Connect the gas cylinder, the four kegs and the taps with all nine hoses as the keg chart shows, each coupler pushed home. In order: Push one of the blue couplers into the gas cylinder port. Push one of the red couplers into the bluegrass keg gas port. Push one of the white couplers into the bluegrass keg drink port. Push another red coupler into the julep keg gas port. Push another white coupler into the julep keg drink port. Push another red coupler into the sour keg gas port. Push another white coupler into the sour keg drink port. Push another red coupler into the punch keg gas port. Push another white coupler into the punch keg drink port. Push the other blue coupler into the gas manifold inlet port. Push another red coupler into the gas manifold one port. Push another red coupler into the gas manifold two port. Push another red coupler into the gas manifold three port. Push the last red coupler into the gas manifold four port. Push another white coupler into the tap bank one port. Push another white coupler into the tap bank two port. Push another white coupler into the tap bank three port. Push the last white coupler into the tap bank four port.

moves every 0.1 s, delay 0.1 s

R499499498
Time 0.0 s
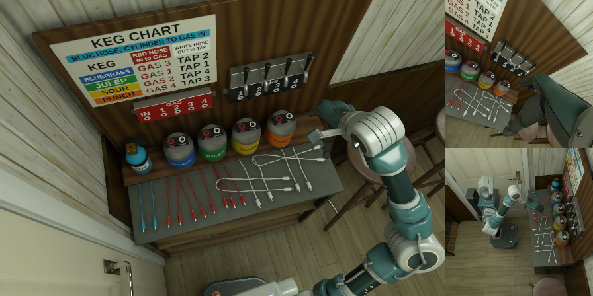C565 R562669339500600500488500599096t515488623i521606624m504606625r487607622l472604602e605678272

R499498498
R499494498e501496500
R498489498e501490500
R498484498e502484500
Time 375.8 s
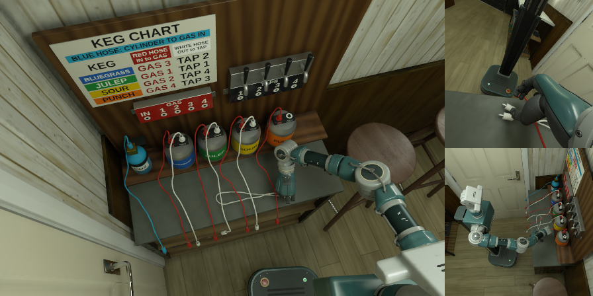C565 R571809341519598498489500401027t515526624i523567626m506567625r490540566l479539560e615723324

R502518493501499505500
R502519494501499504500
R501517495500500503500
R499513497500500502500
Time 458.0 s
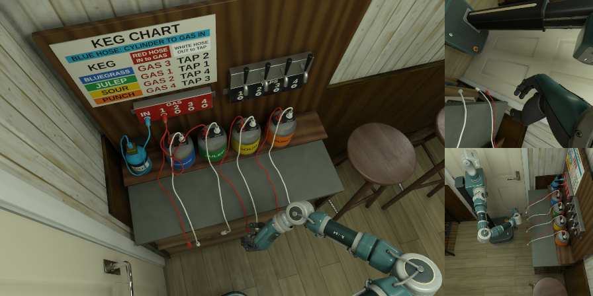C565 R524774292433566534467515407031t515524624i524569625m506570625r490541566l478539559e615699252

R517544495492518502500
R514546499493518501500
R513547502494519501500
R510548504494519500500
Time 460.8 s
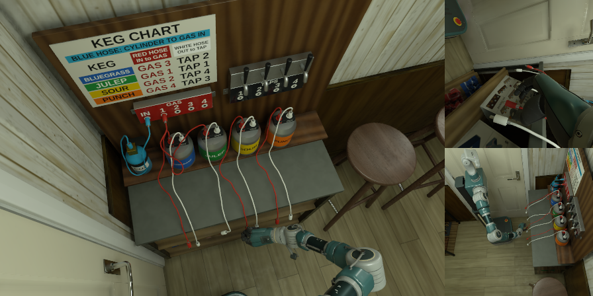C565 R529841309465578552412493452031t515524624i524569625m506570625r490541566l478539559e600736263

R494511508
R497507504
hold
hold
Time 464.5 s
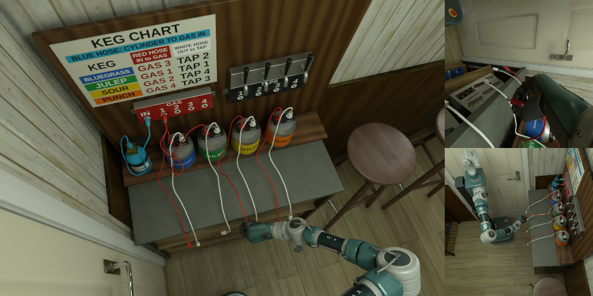C565 R524796308456563565420506440010t515534624i523560625m506558625r490542556l478542551e613708257

R490465497517490501500
R490467497517490502500
R490468498518490502500
R490469498518490501500
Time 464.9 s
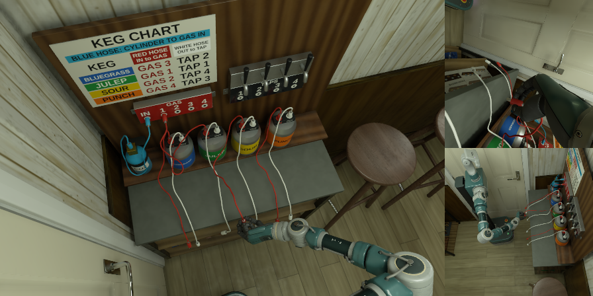C565 R519780307444543571431523432010t515534624i523560625m506558625r490542556l478542551e615703254

R490470499517490501500
R489470500517490501500
R489470500517490501500
R489471501517490500500
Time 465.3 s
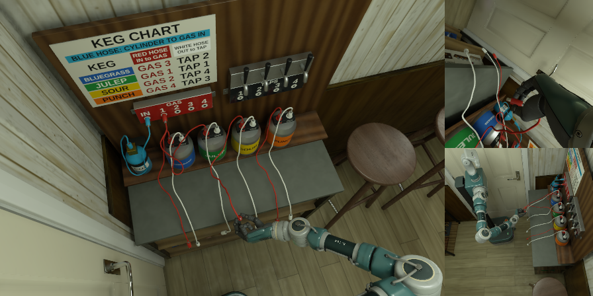C565 R514767307434525571440540430010t515534624i523560625m506558625r490542556l478542551e616699252

R488471503517490499500
R487472504517490499500
R486472506517490498500
R485473508517490497500
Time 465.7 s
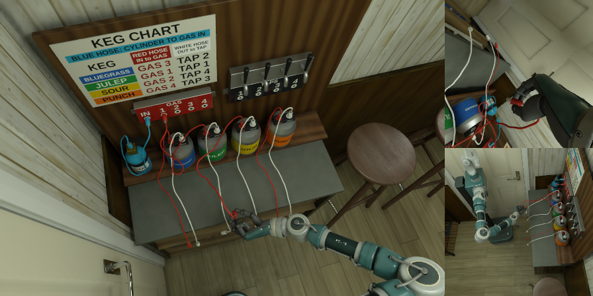C565 R509755309425510565451557434010t515534624i523560625m506558625r490542556l478542551e616698251

R484474509517490496500
R484475511516490495500
R483476513516490494500
R482477515516490493500
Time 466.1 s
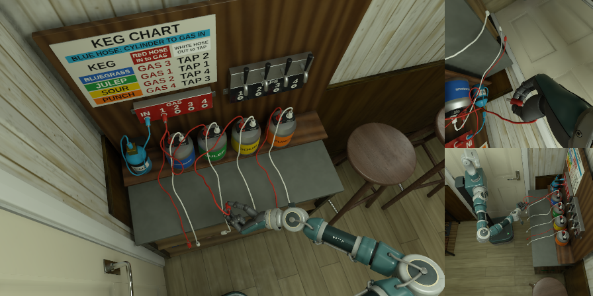C565 R504746313417503556463573442010t515534624i523560625m506558625r490542556l478542551e614701255

R481479516516490492500
R481480518515491491500
R481482520514492490500e484513525
R480485522514493489500
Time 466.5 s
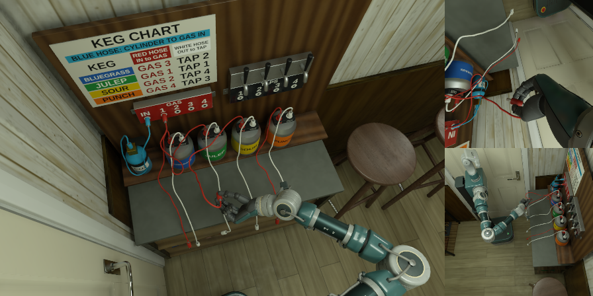C565 R497738320411503545480587455010t515534624i523560625m506559625r490542556l478542551e609708264

R480487523514493488500
R479489523514493487500
R480490525513493486500
R479491526513494486500
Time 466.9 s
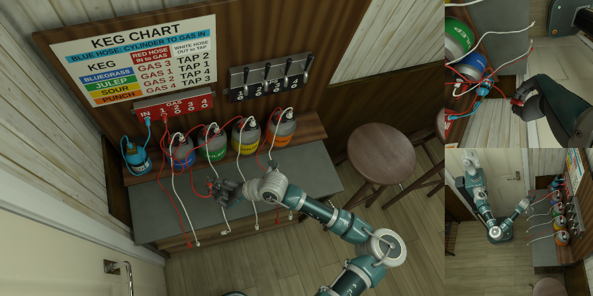C565 R489733330407511536501596472010t515534624i523560625m506559625r490542556l478542551e598712277

R479492527513495486500
R478492528513495486500
R478493530513494486500
R477494533513494486500
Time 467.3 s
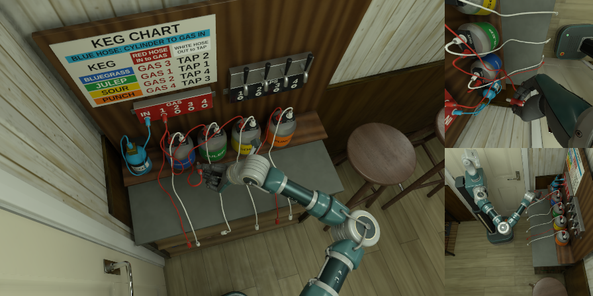C565 R480730344408525531524597493010t515534624i523560625m506559625r490542556l478542551e584712289

R476495538513495487500
R476497542511496489500
R479502544507497492500
R483506545504498496500
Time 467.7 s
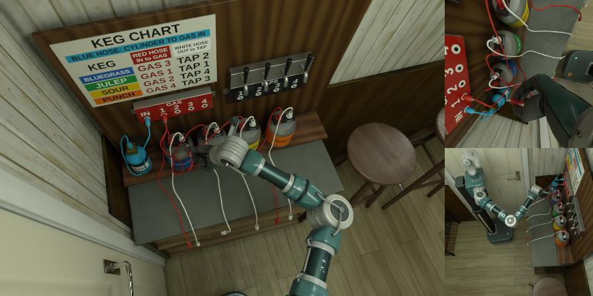C565 R471730362411536529540591508010t515534624i523559625m506559625r490542556l478542551e567710299

R486508547
R487507544501501500500
R489504537
R492501526
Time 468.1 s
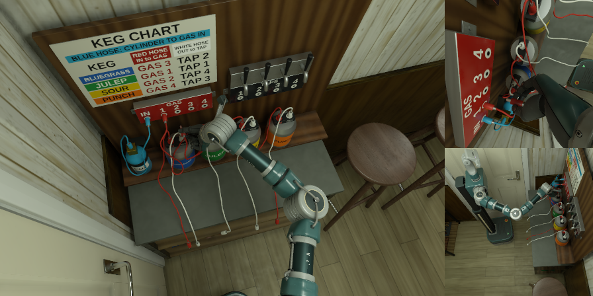C565 R466733378412537529541591510010t515534624i523559625m506559625r490542556l478542551e551709303

R497500513
hold
hold
hold
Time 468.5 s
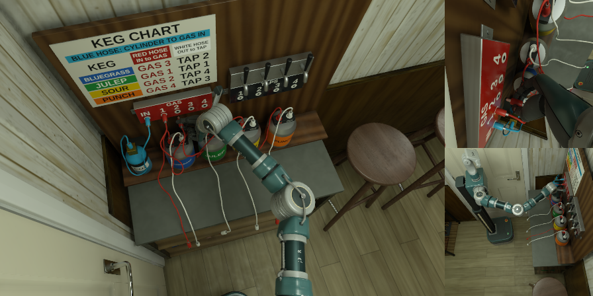C565 R465733384412537529541591510010t515534624i523559625m506559625r490542556l478542551e548708303

hold
hold
R498500498
hold
hold
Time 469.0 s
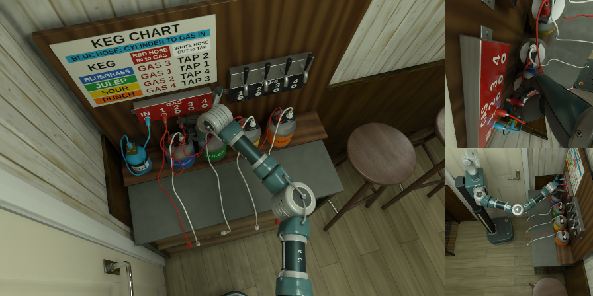C565 R465733384412537529541591510010t515534624i523559625m506559625r490542556l478542551e548708303

hold
R498499502502502500500
R497498506503505500500
R496498508502505500500
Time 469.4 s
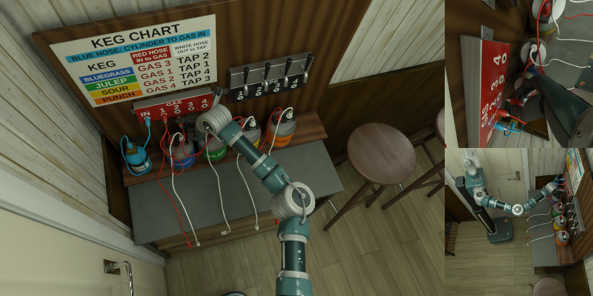C565 R464733386413536534541591510010t515534624i523559625m506559625r490542556l478542551e547708304

R496499507501503501500
R497500504
R499499501501501500500t503517494i499492497m499490496r500501500
hold
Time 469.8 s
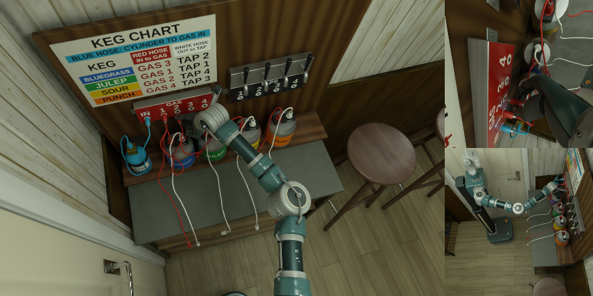C565 R463733388413535536541591510010t515534624i523559625m506558625r490542556l478542551e545708304

hold
hold
hold
R499500501499499500500
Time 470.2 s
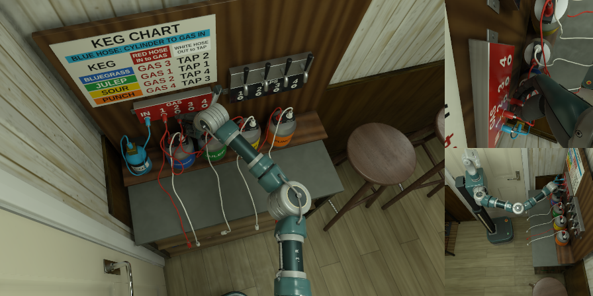C565 R464733388414535536541591510010t516534624i524560625m506558625r490543556l478542551e545708304

R499500503498498500500
R498500504
R497500503
hold
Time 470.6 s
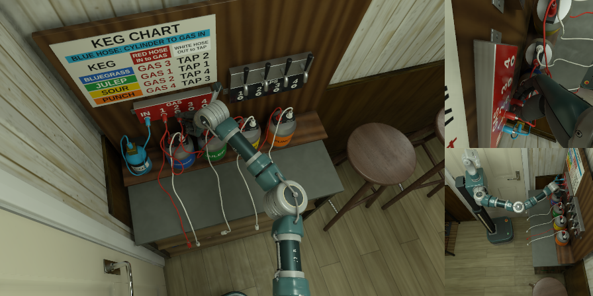C565 R463733390413536534541591509010t515534624i524559625m506558625r490543556l478542551e542707304

hold
R499500500
hold
hold
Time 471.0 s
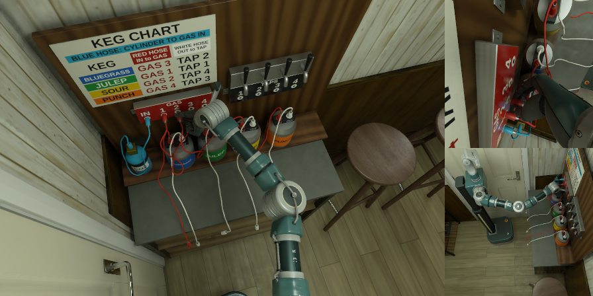C565 R463733390413536534541591509009t515534624i524559625m506558625r490543556l478542551e541707304

R498500501
R498500502
R498500503
R498500503
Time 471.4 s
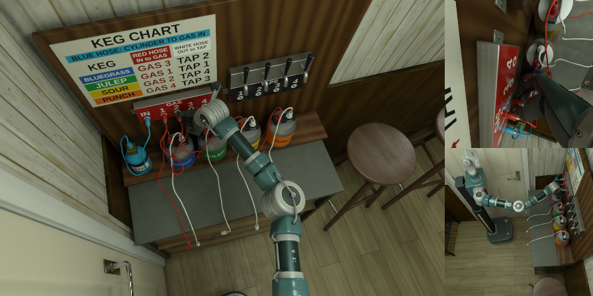C565 R463733391413536534541591509009t515534624i524559625m506558625r490543556l478542551e540707304

hold
hold
Rt502513496i499495499m500493497
Rt501505499i500498500m500498499
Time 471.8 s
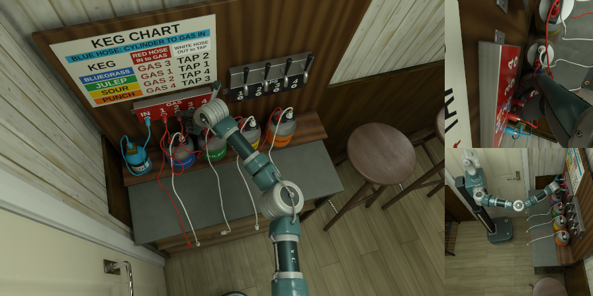C565 R463733391413536534541591509010t514534624i523559625m506558626r490543556l478542551e539706304

Rt500499500i500501500m500501500
Ri500501500m500501500
Rt501498500i500502500m500501500
Rt501498500i500503500m500502500
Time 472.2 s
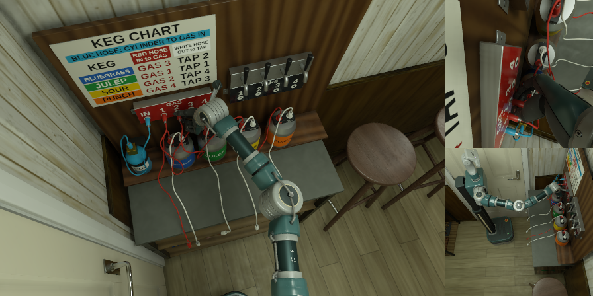C565 R463733392413536534541591509014t514531624i523560625m506560626r490543556l478542551e539706304

Rt501497500i500504500m500503500
Rt500498500i500504500
Ri500503500
hold
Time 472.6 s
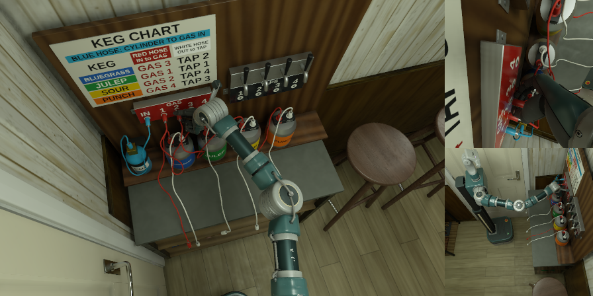C565 R463733392413536534541591509020t514529624i524565625m506563626r490543556l478542551e539706304

Ri501500500
Ri500499500
R500499497500501499500
R500499493497505498500
R500498489494509497500m500502500r500499502l500500502
R501497486491512496500t501500500r500498506l500499503
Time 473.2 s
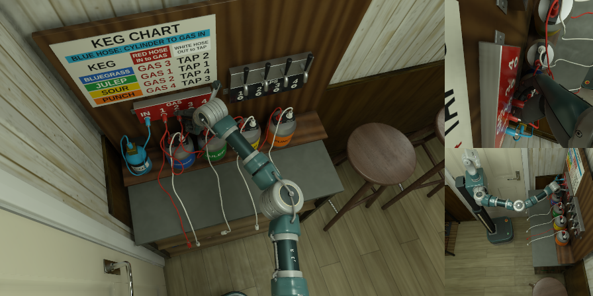C565 R463733390416539538543590503019t514529624i523564625m506563626r490543557l478542551e540706304

R501497485491513496500i500501500r500499505l501498506
R500498484491513496500r500499503
R501499486491512496500r500500502l500500503
R500498491494508498500r500500502l500500502
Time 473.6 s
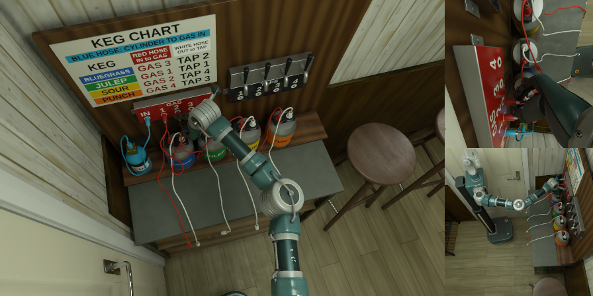C565 R464733385426549547547587483021t515529624i523565625m506565626r490541562l479540557e539703305

Rr500500502
Rr500500502l500499502
Rr500500502
Rt500503500i500499500m500496499r500499502
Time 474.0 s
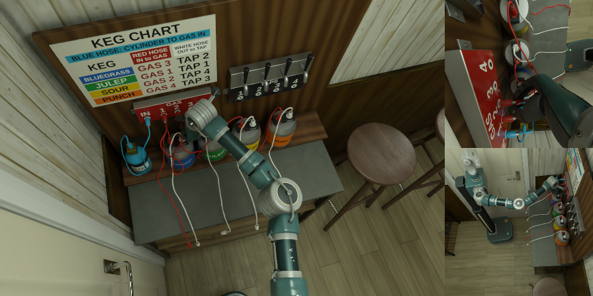C565 R464733385428550548546586480021t515529624i523565625m506565626r490541564l478539559e538702305

R500499497t500505500i500497500m500494499
hold
R501499498t500504500i500497500m500495500
R501499498t500504500i500497500m500496500
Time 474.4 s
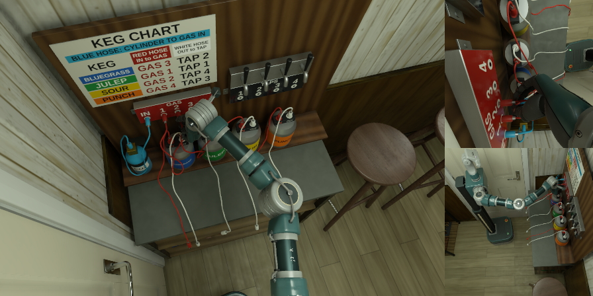C565 R464733384428550548546586480011t515534624i523562625m506559625r490540566l478539559e538702305

Rt500504500i500497500m500496500
Rt500504500i500496500m500495500
Rt500504500i500496500m500495500
R499500499t500499500m500495500
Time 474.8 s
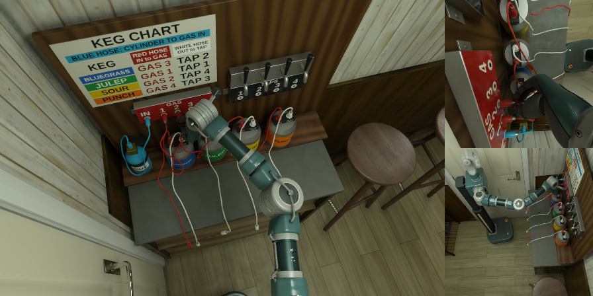C565 R465733384428550548546586480004t515537625i524557625m506554626r490540566l478539559e539702305

R499500501i500496500m500494499
R498500502i500496500m500494499
R497500504i500496500m500494499
R497500505t501502499i500498500m500498499
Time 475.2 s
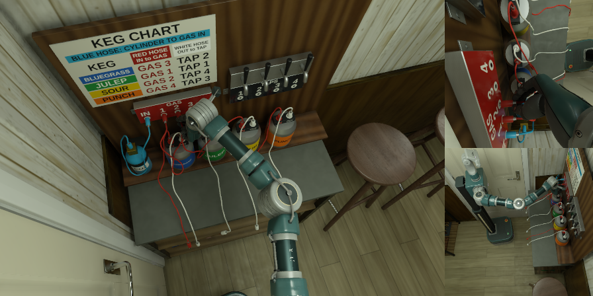C565 R464733385428550547546586480002t513535625i524554626m506549626r490540566l478539559e537702305

R497499507t502510498i499497499m500497498r500500499
R496499509m500497498r500501498l501501498
R495499510t503509498r500500497
R495499511i499495498r500500497l501500498
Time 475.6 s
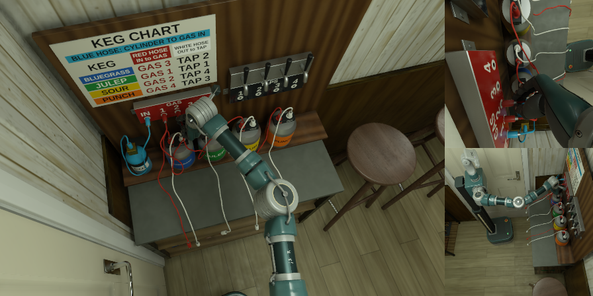C565 R464733387428550547547586479000t512538624i524555626m507550626r490541564l479540558e533701304

R496499509m499495498r500500498l500500498
R496499510
R497499507
R498500504
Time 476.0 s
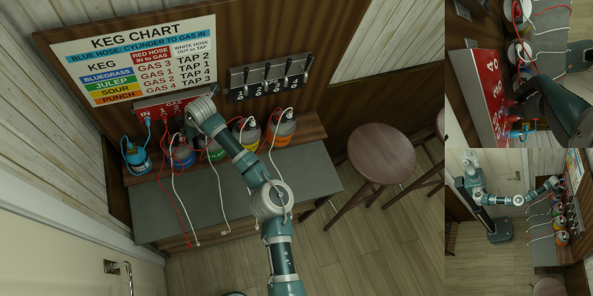C565 R464733387428551547547586479000t511539624i524557626m506551626r490540562l479540556e531701304

R499500500501500500500
R500500497
R500500497
hold
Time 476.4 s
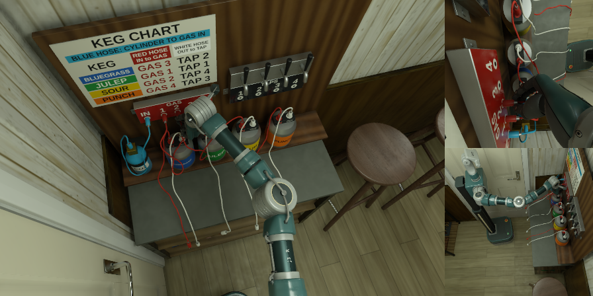C565 R464733387428551547547586479000t512538624i524555626m506550626r490540562l479540556e534701305

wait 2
Rt503506498i499497499m500497498
R499500499t503498500i500504500m500506499r500500501l500500501
Rt503489500i501512500m500516499r500500502l500500502
Rt502486500i500513500m500516500r500501503
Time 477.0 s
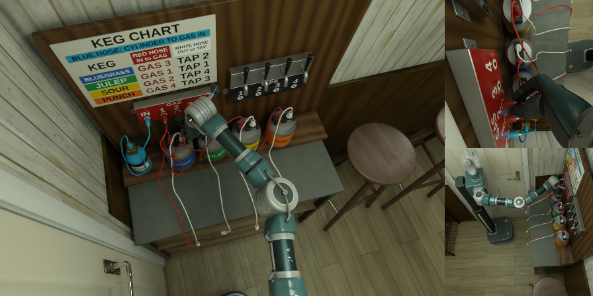C565 R464733387428550547547586480003t513537624i524557625m506553625r490540562l479540556e535702305

Rt502486500i500511500m500516500r500500502l500500502
Rt501493500m500508500r500500502
Rt500498500m500503500
Rl500500501
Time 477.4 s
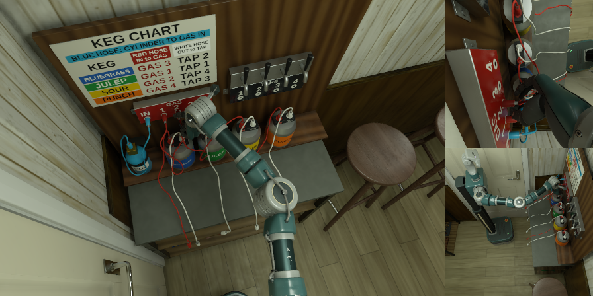C565 R464733387428550547547586480033t515523624i524570625m506570625r490540565l478540559e535702305

Rt500501500
R499499498l501499501
R502497495
R508492490
R518486483
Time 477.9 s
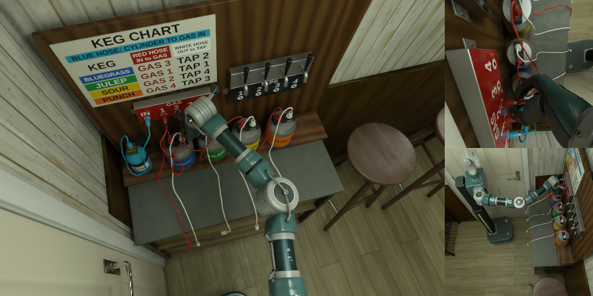C565 R466732385428550547547586480032t515523624i524570625m506570626r490540566l479539560e538702305

R527480475
R530478467499501500500
R529480459497502500500
R523488452493504500500
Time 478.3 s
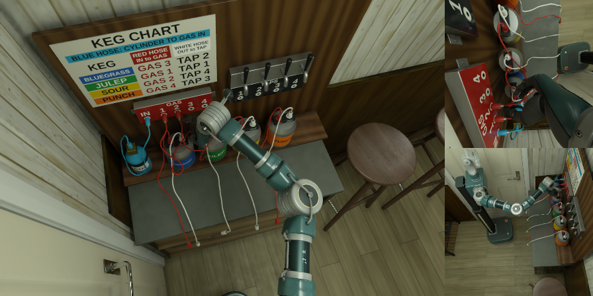C565 R477724373429551548546586478032t515523624i524570625m506570626r490540566l479539560e555701303

R516498447489507499500
R511505445487510499500
R509509444486511499500e519502494
R508511443485511499500
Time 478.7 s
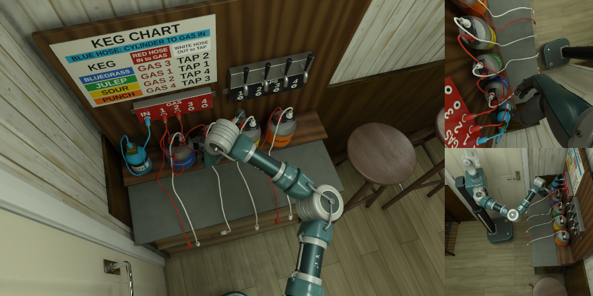C565 R482725352435559548542581459032t515523624i524570625m506570626r490540566l479539560e566702299

R507512443484512499500
R505513444483512499500
R504514445483512499500
R504515446483512499500
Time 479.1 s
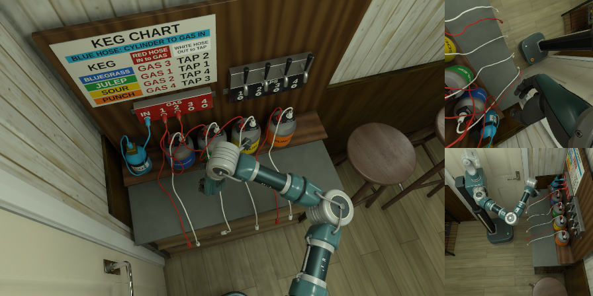C565 R485731329443569545534569436032t515523624i524570625m506570626r490540566l479539560e572705297

R504517447484513499500
R503519450484513500500
R502522452484513501500
R501525456484514502500
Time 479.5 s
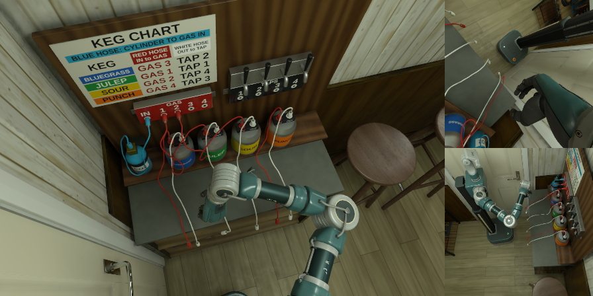C565 R487739309451578538520553418032t515523624i524570625m506570626r490540566l479539560e577709294

R501527459485514503500
R500530463486514504500
R499533466487515504500e519513486
R498536470488515505500
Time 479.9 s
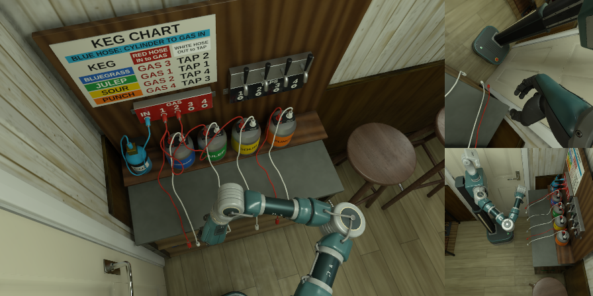C565 R487752293454583533499536407032t515523624i524570625m506570626r490540566l479539560e583715289

R498538475488515506500
R497541480489516507500
R496544484490516507500
R495545487492516507500
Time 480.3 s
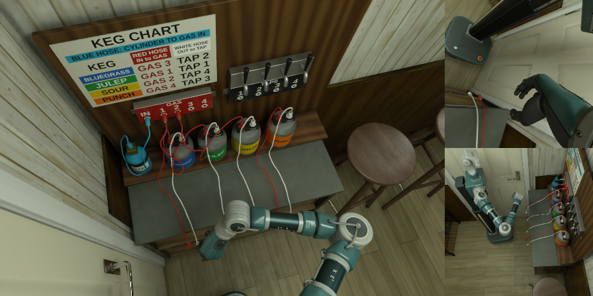C565 R486768285454583530475520405032t515523624i524570625m506570626r490540566l479539560e590722282

R494547491493516508500
R493549495493517508500
R492550498493517508500
R491551499494517509500
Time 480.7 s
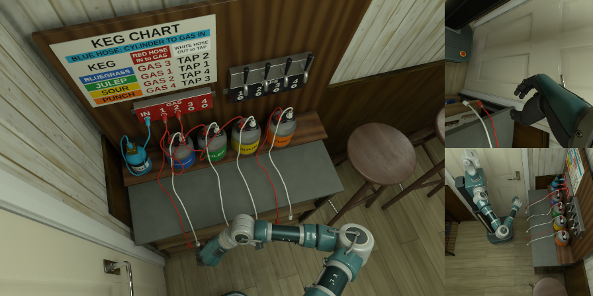C565 R483791283452581533449505414032t515523624i524570625m506570626r490540566l479539560e593730276

R490552500494517509500
R488553501494517508500e493526489
R486554504494517508500
R483554506495516508500
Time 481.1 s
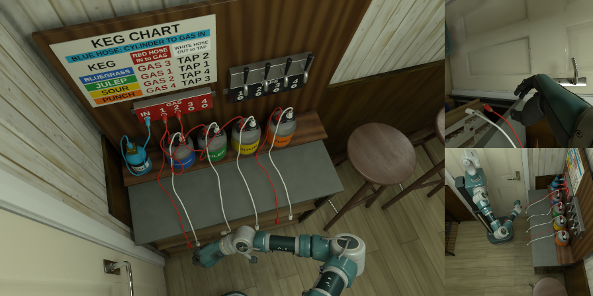C565 R478813284451579537430490429032t515523624i524570625m506570626r490540566l479539560e590741271

R482552508496514507500
R481545510497512505500
R483535511497509504500
R487522508498505503500
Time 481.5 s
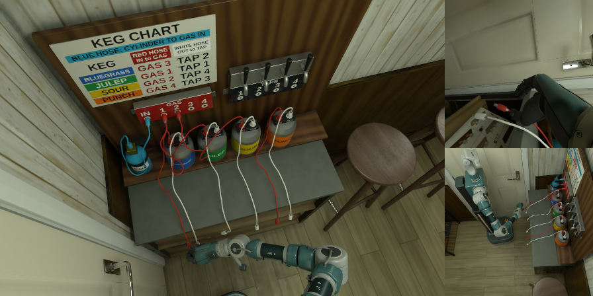C565 R471830289451577540422481441032t515523624i524570625m506570626r490540566l479539560e581757264

R494510504500502501500
hold
hold
hold
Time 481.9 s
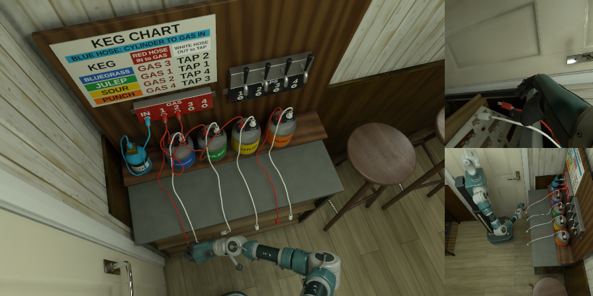C565 R470831289451577541421481441032t515523624i524570625m506570626r490540566l479539560e579759262

hold
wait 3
R495505503499499498500
R491512506498499497500
R488516507498499497500
